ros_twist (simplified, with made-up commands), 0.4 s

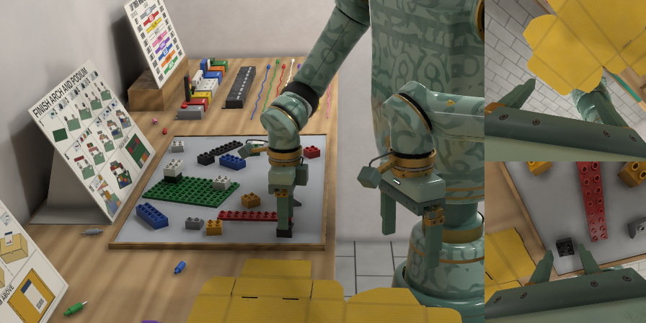R 354 -71 48, 3 1 -100, -56 -83 -2, 48. L 318 320 168, 0 0 -100, -1 -100 0, 110. Base. Camera 905 1207 736, -32 -87 -37, -93 36 -6

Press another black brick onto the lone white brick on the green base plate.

right_twist: {linear: {x: -0.001, y: 0.001, z: -0.038}, angular: {x: 0.00, y: 0.00, z: 0.00}}
right_gripper: {position: 0.048}
left_twist: {linear: {x: 0.000, y: 0.000, z: 0.000}, angular: {x: 0.00, y: 0.00, z: 0.00}}
left_gripper: {position: 0.110}
cmd_vel: {linear: {x: 0.000, y: 0.000}, angular: {z: 0.000}}
